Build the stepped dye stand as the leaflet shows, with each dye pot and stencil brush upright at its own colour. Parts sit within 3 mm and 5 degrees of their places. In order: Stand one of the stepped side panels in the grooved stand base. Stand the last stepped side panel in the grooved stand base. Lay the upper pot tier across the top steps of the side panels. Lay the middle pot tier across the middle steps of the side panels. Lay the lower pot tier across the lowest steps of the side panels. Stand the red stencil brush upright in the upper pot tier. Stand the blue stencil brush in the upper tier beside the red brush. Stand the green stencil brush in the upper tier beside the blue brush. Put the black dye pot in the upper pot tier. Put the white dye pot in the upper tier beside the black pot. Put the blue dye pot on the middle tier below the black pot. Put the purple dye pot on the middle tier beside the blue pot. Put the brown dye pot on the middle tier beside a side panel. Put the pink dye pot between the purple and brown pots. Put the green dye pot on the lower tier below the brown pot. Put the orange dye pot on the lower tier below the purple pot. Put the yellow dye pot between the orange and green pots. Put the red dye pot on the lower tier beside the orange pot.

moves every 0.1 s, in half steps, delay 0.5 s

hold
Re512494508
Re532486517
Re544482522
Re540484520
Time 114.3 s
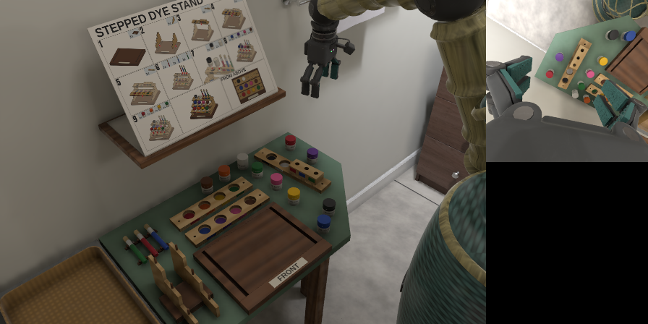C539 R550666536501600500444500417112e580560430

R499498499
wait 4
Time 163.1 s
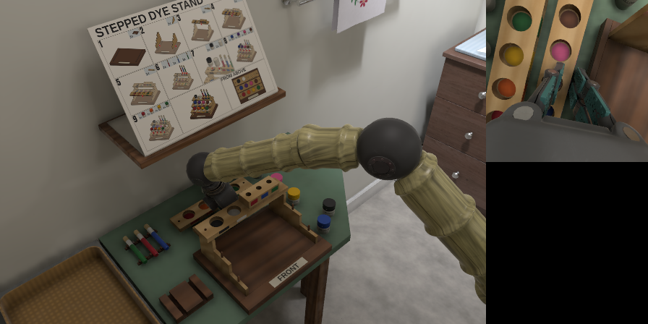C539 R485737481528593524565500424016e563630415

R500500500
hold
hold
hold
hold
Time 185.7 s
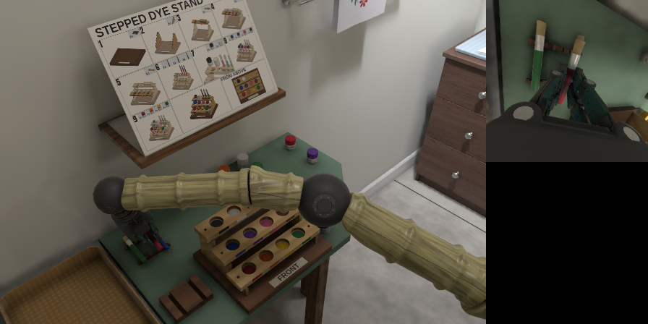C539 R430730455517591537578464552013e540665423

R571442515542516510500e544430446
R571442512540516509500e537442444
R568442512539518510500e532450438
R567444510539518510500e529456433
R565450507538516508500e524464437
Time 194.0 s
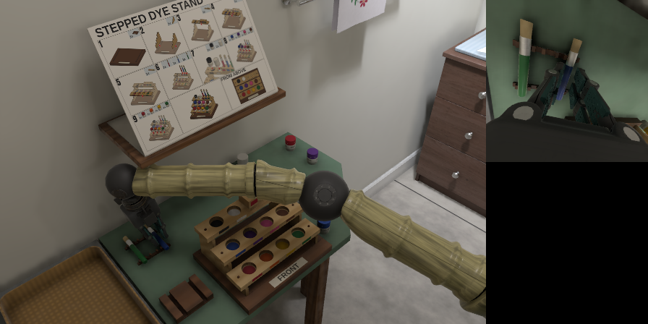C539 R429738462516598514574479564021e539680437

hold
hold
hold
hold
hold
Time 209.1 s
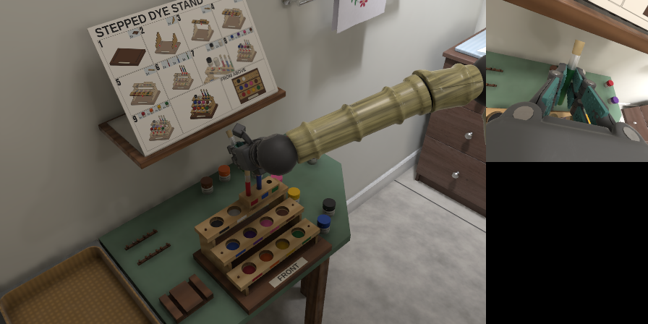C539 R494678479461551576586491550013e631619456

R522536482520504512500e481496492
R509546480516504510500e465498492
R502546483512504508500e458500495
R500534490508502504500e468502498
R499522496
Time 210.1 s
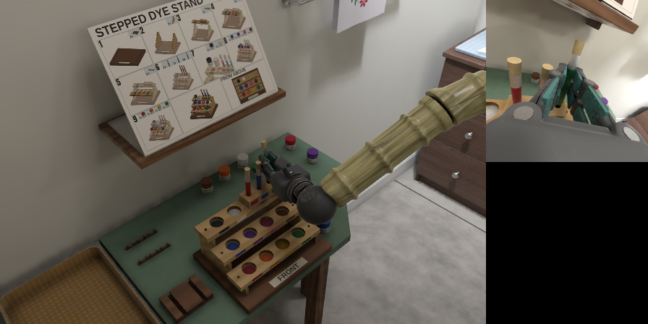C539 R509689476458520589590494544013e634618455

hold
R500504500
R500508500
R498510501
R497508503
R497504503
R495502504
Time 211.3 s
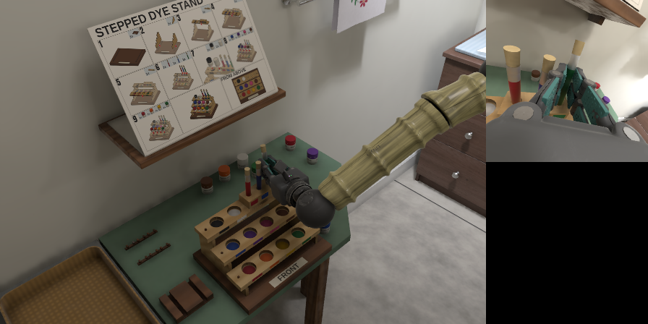C539 R509692477458521588590494544013e632619456

R507516489516500513500
R507518492512500508500
R502518496
R502514499
R500508500
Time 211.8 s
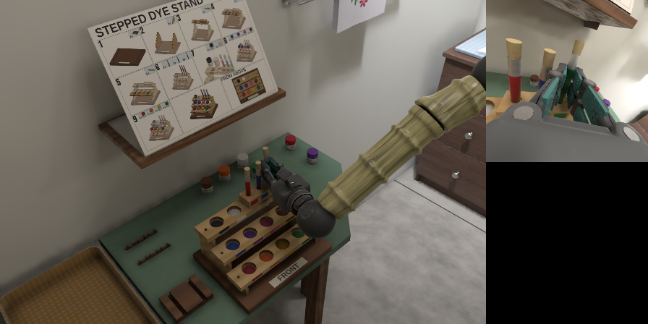C539 R510694476458509590590497543013e629619455

hold
hold
hold
hold
hold
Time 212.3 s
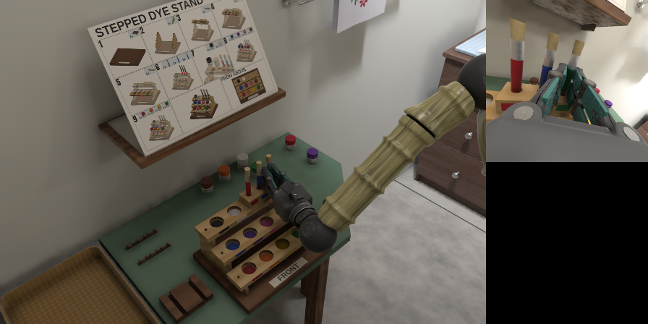C539 R511698475457501590590498543013e622620455

hold
hold
hold
hold
R502500499500500500510
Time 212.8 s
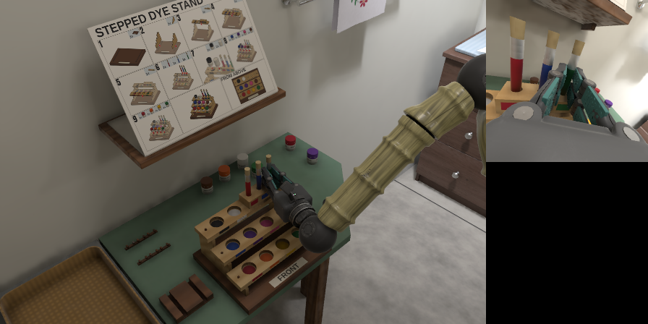C539 R510698475457501590590498543013e622620455

R502500499500500500508
R499498498
hold
hold
hold
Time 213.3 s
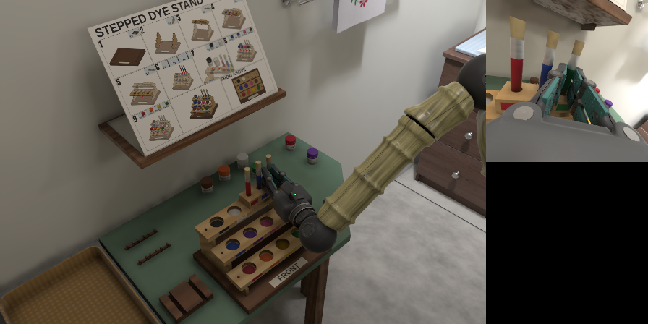C539 R511698475457501590590498543014e622620455

R505498493
R511496478e503496497
R516492466e505494493
R521494462498502501500
R528496467494504499500
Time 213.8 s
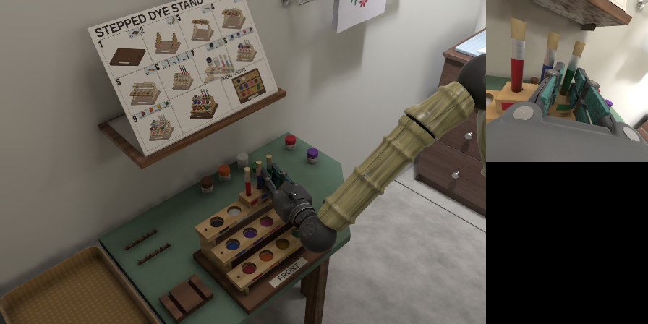C539 R510698475457501590590499543021e622620455

R532502479489506499500
R542510495480512498504e533504515
R554528510471518495500e544514529
R565538520464522493515e553520537
R568542524461526493500e558526543
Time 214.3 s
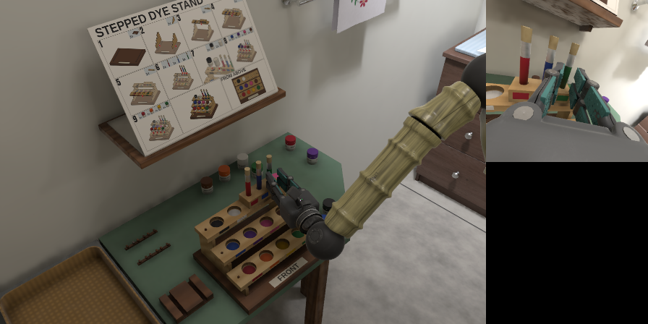C539 R516697467458503591591499542021e624618453

R568546527460526491513e558532546
R568548527458526493500e558536546
R566548524460526491500e556538545
R562550522460524491500e552542543
R555546520464522493500e547542539
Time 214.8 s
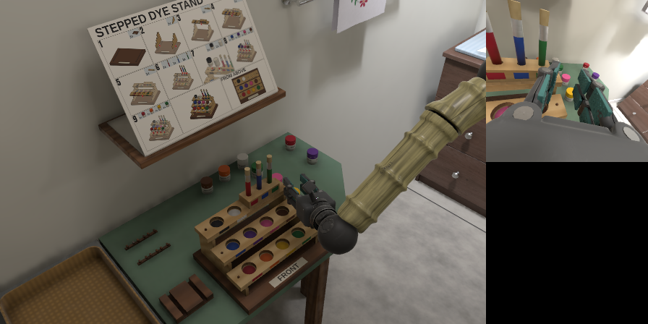C539 R531704470475530592597505525037e637622461

R544534516471518495500e535534531
R529524510481514495500e523524522
R517514505489508496500
R507508502494504499500
R504502502497502500500
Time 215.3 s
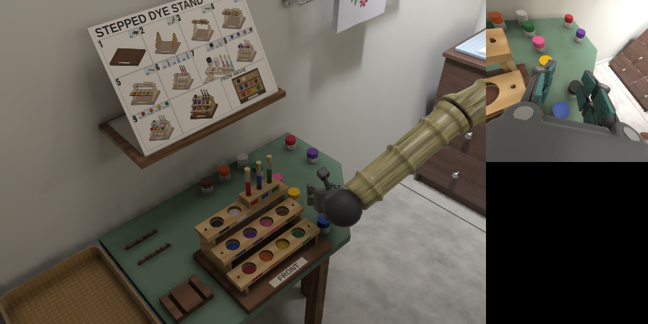C539 R548718477498563578600502501048e652632473

hold
hold
hold
R500514510
R502532522
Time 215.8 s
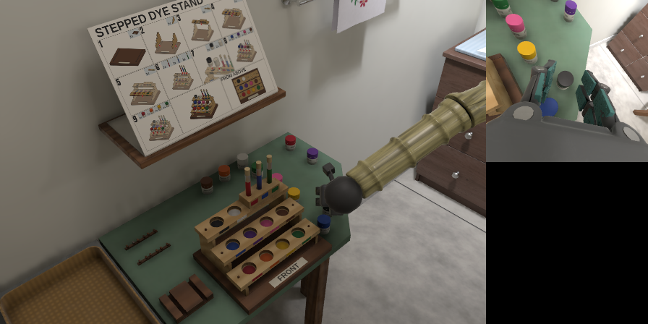C539 R553722478504571570600500494048e656637476

R504542530
R502542532e499526521
R502532522e498522517
R500518510e499512508
R500504503
R500500500
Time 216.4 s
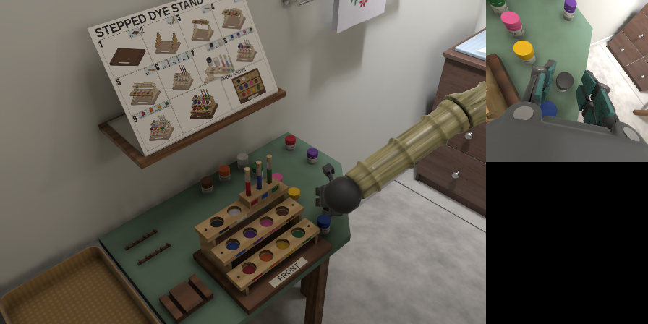C539 R553726482505571570600500494048e656639478

hold
R500500500500500500483
hold
hold
hold
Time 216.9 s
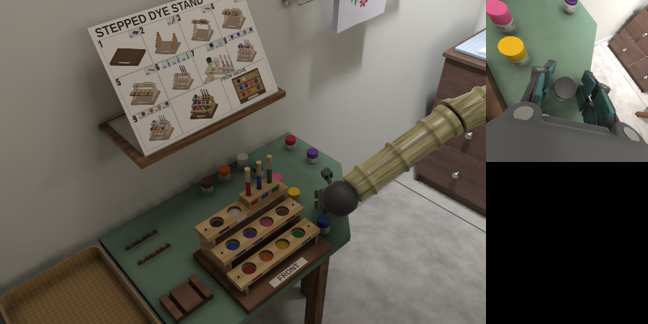C539 R554732486505571570600500494048e655642481

hold
R500500497500500500495
hold
hold
hold
R499482498
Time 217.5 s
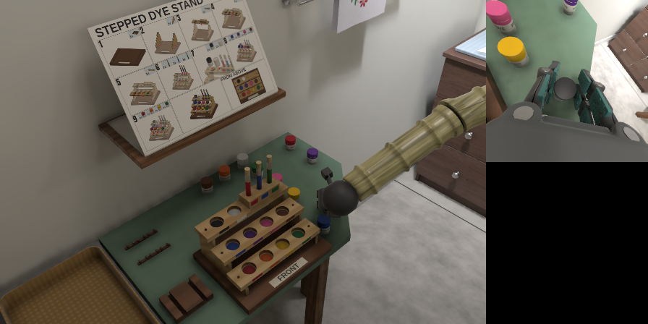C539 R554732486505571570600500494035e655642481

R495464497
R482442487e498476481
R464426475503500500500e480466472
R446418461e459452461
R433418451504500502500e441446452
R427428451e434452453
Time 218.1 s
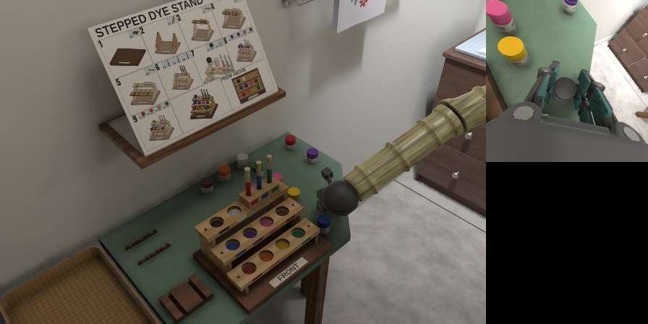C539 R554730486505571570600500494035e656641479

R428442452503500503500e434462456
R423456449503500503500e425466455
R414462441503500503500e413468452
R405468436503500503500e405474448
R402472435503500503500e403480447
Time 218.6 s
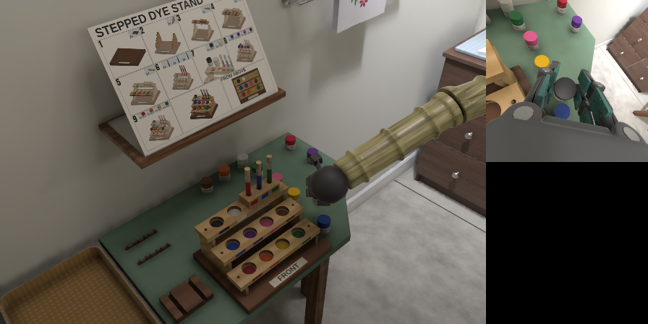C539 R540710477504569572600501494035e644628469

R405478443503500503500e409488450
R408480453503500503500e417494454
R410482465504500505500e422500457
R406484473e422504460
R402486484504500505500e423510462
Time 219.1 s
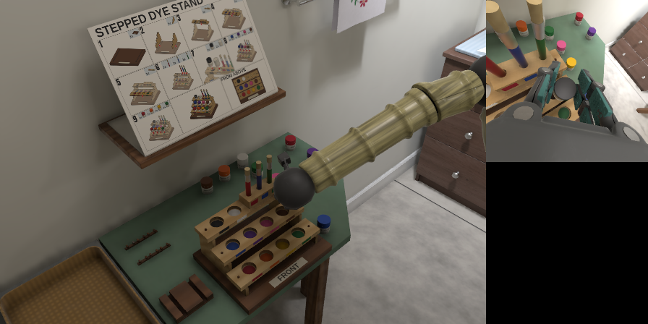C539 R517699461504568573600503493035e620620455

R400490491505500506500e422516463
R419502496505498503500e435518473
R445510498504498502500e452516482
R473514501e475512492
R490514500e489508499
